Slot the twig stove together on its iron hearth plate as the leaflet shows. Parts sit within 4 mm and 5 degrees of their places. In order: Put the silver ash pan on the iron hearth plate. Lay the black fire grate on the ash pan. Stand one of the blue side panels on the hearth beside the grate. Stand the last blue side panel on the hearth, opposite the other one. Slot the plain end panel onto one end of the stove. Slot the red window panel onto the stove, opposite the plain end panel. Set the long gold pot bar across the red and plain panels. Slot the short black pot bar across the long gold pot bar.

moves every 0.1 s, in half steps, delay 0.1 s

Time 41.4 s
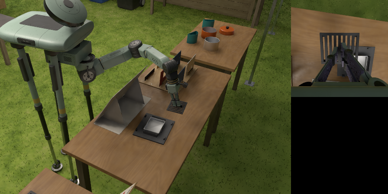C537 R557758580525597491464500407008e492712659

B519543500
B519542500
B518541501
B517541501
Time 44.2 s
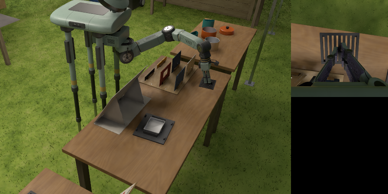C537 R614758643525597491464500407008e550712724

R466456472e504500487
R445464453e504494480
R428484440e503490476
R418500431
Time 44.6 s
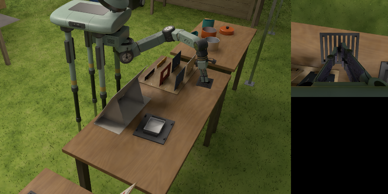C537 R603752633525596491464500407008e551711720

R419508433
R418512431
R418514431e517520455
R419514433499502502500e518526451
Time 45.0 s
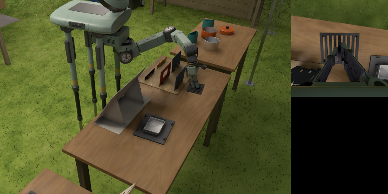C537 R587754620525596491464501407008e552709714

R423516435e508508448
R421516434e504498443
R418516431
R420516432
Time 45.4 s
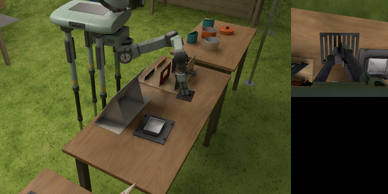C537 R567759604524597491464500407008e554711699

R421516434500502500500
R421518434
R423518435
R420518432
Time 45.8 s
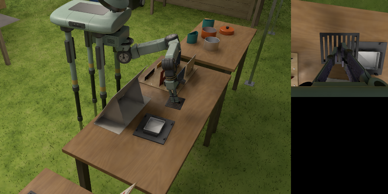C537 R552763591524597491463501407008e553711687

R422518432498502499500
R423520435
R423526435499502502500
R427534436
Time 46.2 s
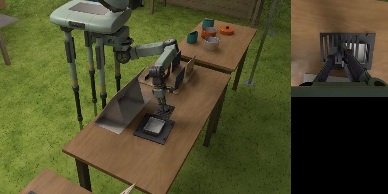C537 R535767576525596491462501407008e549711670

R431544441
R456548463498502499500
R478544481
R491526495
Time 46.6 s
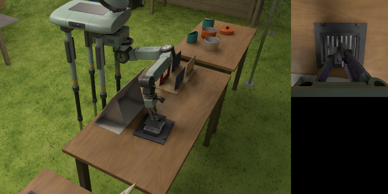C537 R523778565524597490461501408008e544715655

hold
hold
R502498501
hold
